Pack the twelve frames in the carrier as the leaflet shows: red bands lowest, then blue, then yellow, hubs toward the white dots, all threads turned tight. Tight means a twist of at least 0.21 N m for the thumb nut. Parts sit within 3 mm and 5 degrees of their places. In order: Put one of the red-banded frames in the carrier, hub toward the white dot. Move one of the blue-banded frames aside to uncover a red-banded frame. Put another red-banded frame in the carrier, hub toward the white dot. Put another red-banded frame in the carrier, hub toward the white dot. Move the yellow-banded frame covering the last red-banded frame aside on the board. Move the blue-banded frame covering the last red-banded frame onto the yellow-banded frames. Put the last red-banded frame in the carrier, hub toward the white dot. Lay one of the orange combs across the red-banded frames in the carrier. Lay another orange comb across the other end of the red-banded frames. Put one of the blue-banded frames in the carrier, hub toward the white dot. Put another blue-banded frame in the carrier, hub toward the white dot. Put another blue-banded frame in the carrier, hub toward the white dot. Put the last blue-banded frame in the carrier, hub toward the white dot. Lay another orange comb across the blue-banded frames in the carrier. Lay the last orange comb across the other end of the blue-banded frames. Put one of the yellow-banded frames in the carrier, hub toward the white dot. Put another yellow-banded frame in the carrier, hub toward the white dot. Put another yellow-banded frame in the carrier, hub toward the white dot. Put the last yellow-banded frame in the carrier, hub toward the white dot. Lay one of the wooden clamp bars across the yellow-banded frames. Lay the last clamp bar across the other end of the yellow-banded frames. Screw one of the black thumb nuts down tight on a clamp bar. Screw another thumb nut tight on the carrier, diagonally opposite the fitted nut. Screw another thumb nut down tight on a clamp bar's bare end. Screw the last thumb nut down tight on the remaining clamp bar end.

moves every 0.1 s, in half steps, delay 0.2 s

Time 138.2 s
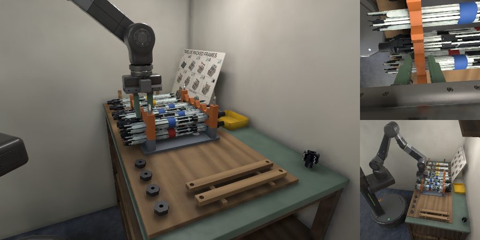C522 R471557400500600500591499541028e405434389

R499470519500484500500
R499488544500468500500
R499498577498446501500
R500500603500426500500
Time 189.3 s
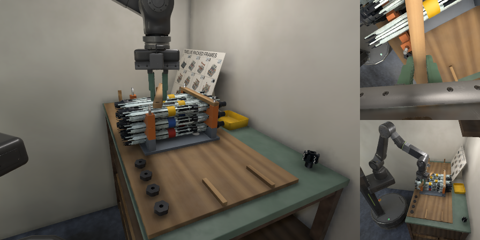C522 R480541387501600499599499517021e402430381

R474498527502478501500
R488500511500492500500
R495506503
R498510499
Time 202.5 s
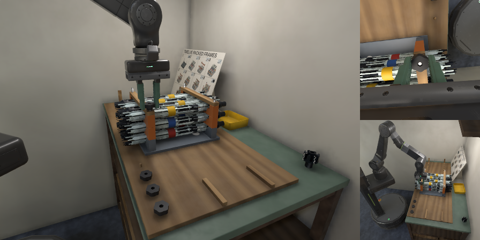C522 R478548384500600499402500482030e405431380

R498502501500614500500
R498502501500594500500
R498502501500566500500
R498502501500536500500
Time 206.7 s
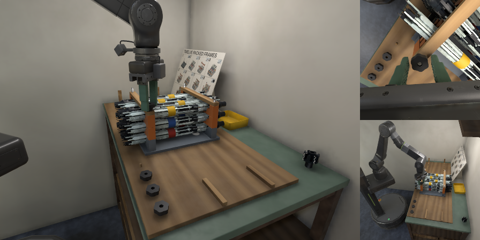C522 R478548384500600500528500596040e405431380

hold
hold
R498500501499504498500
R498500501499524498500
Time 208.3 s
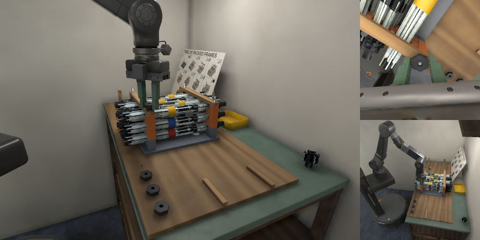C522 R478548384500600500578500437031e405431380

R500500500500614500500
R500500500500614500500
R500500500500616500500
R500500500500616500500
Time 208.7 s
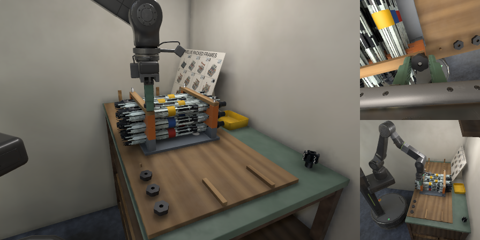C522 R478548384500600500502500400031e405431380

R500500500500616500500
R500500500500616500500
R500500500500614500500
R500500500500614500500
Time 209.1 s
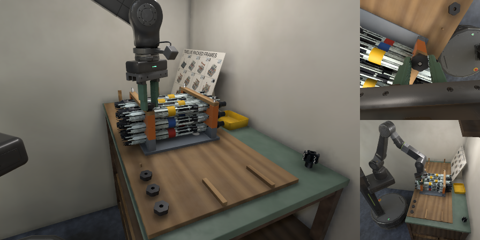C522 R478548384500600500424500434031e405431380

R500500500500616500500
R500500500500616500500
R498500501500612500500
R498500499500592500500
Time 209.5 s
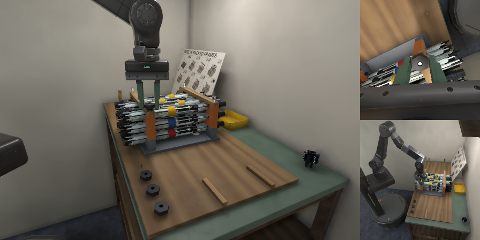C522 R478548384500600500401500516031e405431380

R498500499500566500500
R498500499500534500500
hold
R498500499500502500500
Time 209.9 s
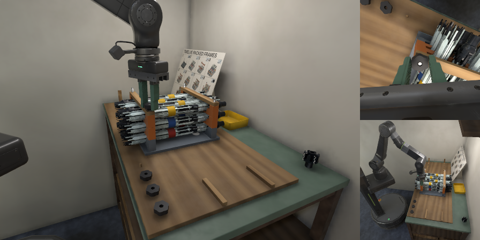C522 R478548384500600500428500569031e405431380

hold
hold
R498500499500500500510
R498500499500500500508
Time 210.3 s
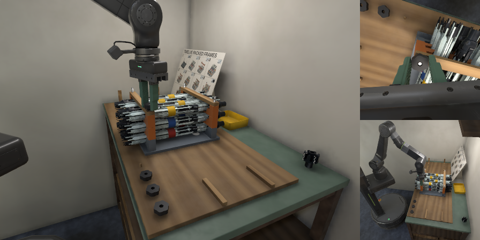C522 R478548384500600500429500571031e405431380

hold
hold
R498498501500496500500
R498498501500476500500
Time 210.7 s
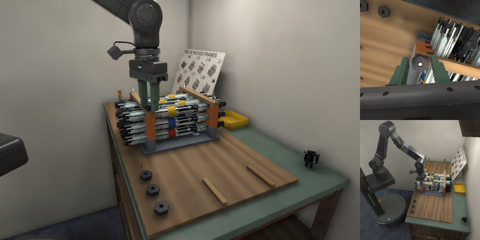C522 R478548384500600500429500571039e405431380

R498498501500450500500
R498498501500420500500
R498498501500396500500
R498498501502386499500
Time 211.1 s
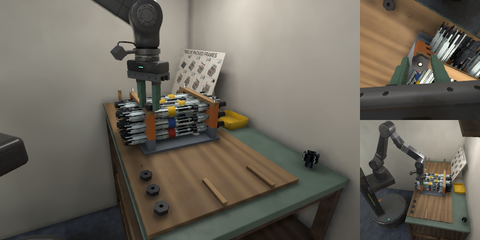C522 R478548384500600500409500541039e405431380

R498498501502386499500
R499498498499386498500
R498498501499384498500
R498500501500384500500
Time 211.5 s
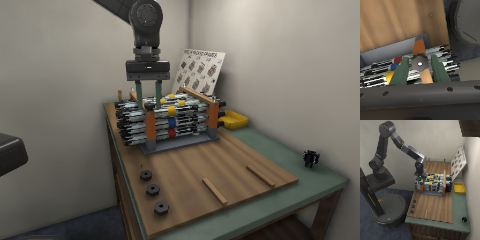C522 R478548384500600500410500457039e405431380

R498500501500386500500
R498498499500386500500
R498498499500384500500
R498498499499384498500
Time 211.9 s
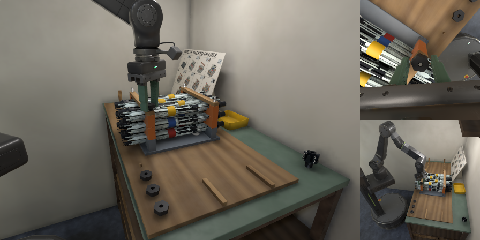C522 R478548384500600500475500403039e405431380

R498498501499386498500
R498498501500386500500
R498500501500384500500
R498500499500384500500
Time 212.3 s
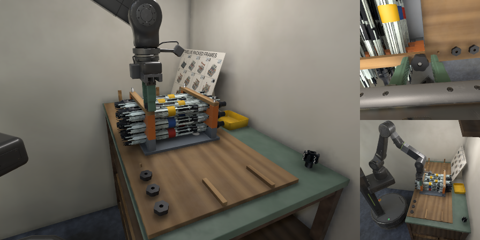C522 R478548384500600500558500418039e405431380

R498498499499384498500
R498498501499386498500
R498498501500386500500
R498498501500384500500
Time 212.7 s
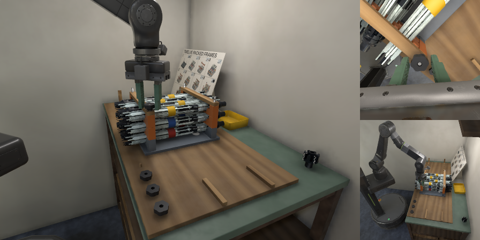C522 R478548384500600500600500492039e405431380

R498498499499384498500
R498498499499386498500
R498500501500390500500
R498500501500408500500
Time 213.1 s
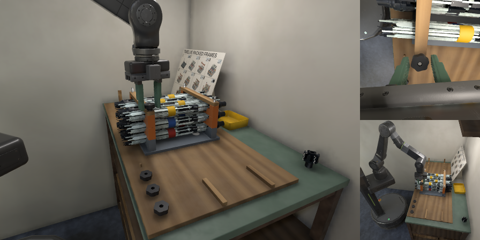C522 R478548384500600500570500571039e405431380

R498498499500434500461
R498498499500466500500
hold
R498498501499498498500
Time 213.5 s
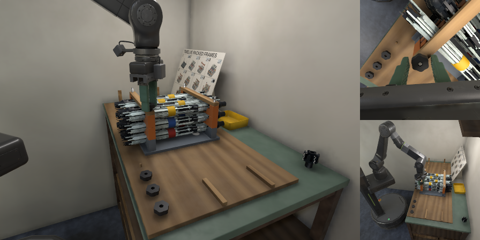C522 R478548384500600500526500596035e405431380

hold
hold
R498498499500504500500
R498498499500524500500
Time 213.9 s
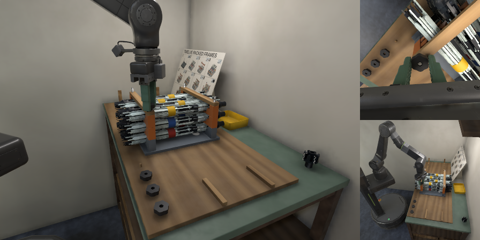C522 R478548384500600500525500597030e405431380

R498498499500552500500
R498498501500580500500
R498498501500602500500
R498498501500614500500
